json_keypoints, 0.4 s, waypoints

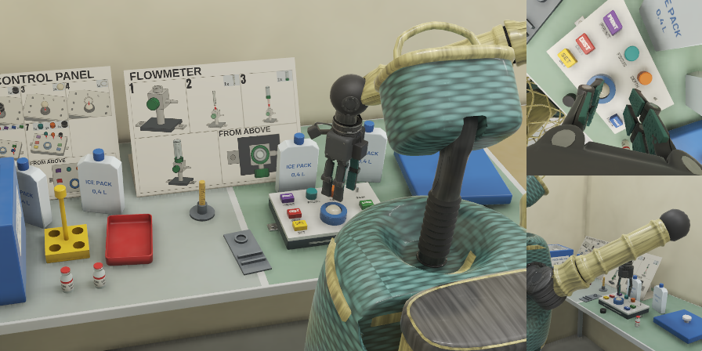R 622 -118 110, 0 1 -100, 60 -80 0, 45. Camera -678 508 1109, 78 -27 -57, -30 -95 4
{"arm": {"points": [621.4, -118.6, 229.7, 602.4, -92.0, 109.7, 641.6, -143.8, 109.6]}}

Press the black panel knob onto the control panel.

{"arm": {"points": [520.8, -90.4, 206.0, 517.3, -56.5, 86.1, 525.0, -123.8, 85.9]}}
